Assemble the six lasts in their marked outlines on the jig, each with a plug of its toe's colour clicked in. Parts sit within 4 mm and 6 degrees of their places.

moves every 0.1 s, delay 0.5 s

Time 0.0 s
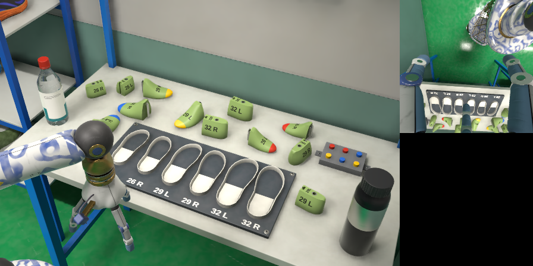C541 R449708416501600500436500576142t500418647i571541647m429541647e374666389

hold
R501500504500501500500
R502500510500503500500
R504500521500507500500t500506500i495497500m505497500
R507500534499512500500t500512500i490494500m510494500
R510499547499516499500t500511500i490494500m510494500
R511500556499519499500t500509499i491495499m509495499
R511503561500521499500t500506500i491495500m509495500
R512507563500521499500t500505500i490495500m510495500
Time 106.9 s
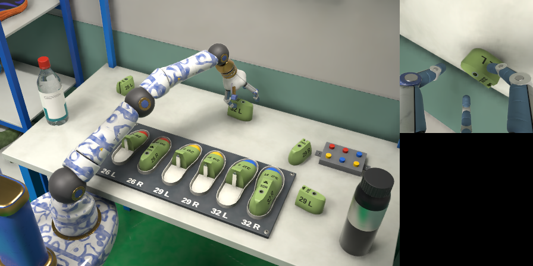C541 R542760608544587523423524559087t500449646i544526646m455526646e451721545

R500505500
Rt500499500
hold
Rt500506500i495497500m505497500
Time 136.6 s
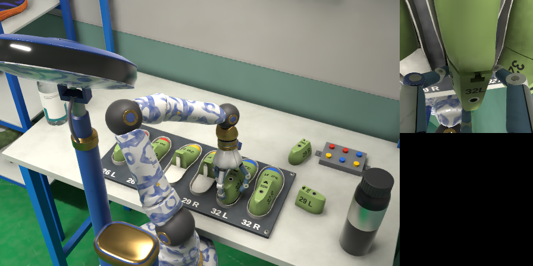C541 R522773500505595470557473422066t500459646i536522645m466520647e450688485

R500495499t500499500i501500500m499501500
R500486500t500498500i501500500m498501499
R500475500502500501500
R498467501516500503500t500499500i500501500
R496466503529501505500i499500500
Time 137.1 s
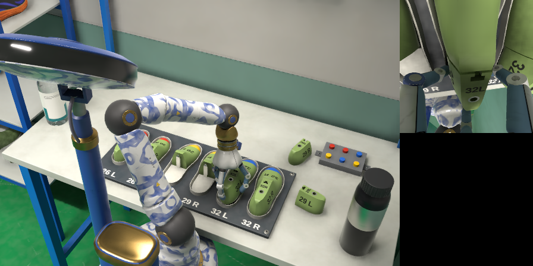C541 R522773500506596471557473422068t500458646i538523646m465520647e449688484

R491477508523501504500m498502500
R488492516509500502500i500499500
R489501519t500499501
R491504513i501500501e499500499
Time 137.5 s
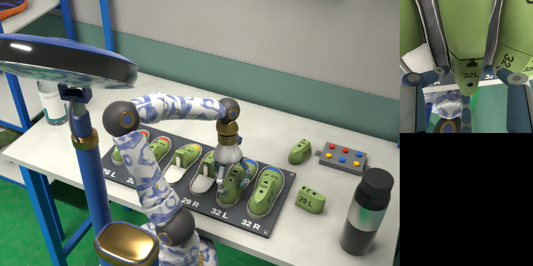C541 R522765500505597474557476421072t500456646i539523646m463521647e448688482

R495506506
R498508503
R500507501
R500506500
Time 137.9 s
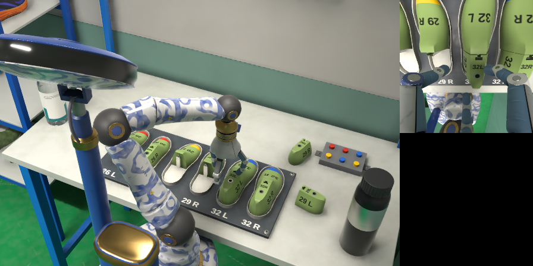C541 R518758506500600500557499418073t500456646i538523646m462522647e444686473

hold
hold
hold
Ri500499501
